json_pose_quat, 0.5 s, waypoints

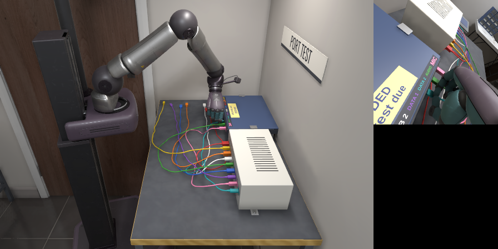R 520 2 53, 1 3 -100, -27 -96 -3, 0, tips 17 38 105, 20 50 106, 6 44 67, -10 42 59, -22 41 54. Base. Camera 104 -1018 710, 21 82 -52, 97 -26 -1
{"arm": {"position": [0.520, 0.002, 0.053], "rotation": [0.016, -0.990, 0.138, -0.002], "gripper": 0.000, "thumb": [0.017, 0.038, 0.105], "index": [0.020, 0.050, 0.106], "middle": [0.006, 0.044, 0.067], "ring": [-0.010, 0.042, 0.059], "little": [-0.022, 0.041, 0.054]}, "base": [0.000, 0.000, 0.000]}

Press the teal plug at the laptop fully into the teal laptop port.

{"arm": {"position": [0.501, 0.000, 0.071], "rotation": [-0.101, -0.985, 0.137, 0.016], "gripper": 0.006, "thumb": [0.017, 0.030, 0.106], "index": [0.018, 0.063, 0.108], "middle": [0.006, 0.044, 0.073], "ring": [-0.010, 0.041, 0.063], "little": [-0.021, 0.039, 0.058]}}
